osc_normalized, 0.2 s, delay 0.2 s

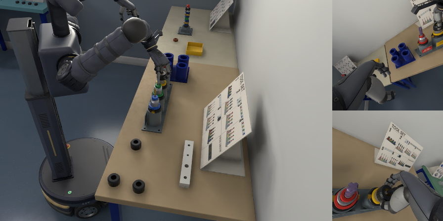R 504 -100 175, 0 0 -100, 56 -83 0, 42, tips 14 18 124, 24 75 126, 6 75 126, -10 43 56, -22 42 51. L 420 301 302, 0 0 -100, -96 26 0, 46, tips 15 -16 124, 24 -77 125, 6 -78 125, -10 -40 66, -21 -39 59. Base. Camera 108 -1230 937, 28 71 -65, 95 -31 6

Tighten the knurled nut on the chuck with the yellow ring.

[0.000, 0.000, -0.003, 0.004, -0.006, -0.620, 0.43, 0.000, 0.000, 0.000, 0.000, 0.000, 0.000, 0.000, 0.000, 0.000, 0.000, 0.000, 0.000, 0.000, 0.000, 0.000, 0.000, 0.000, 0.000, 0.000, 0.000, 0.000, 0.03, 0.000, 0.000, 0.000, 0.000, 0.000, 0.000, 0.000, 0.000, 0.000, 0.000, 0.000, 0.000, 0.000, 0.000, 0.000, 0.000, 0.000, 0.000]
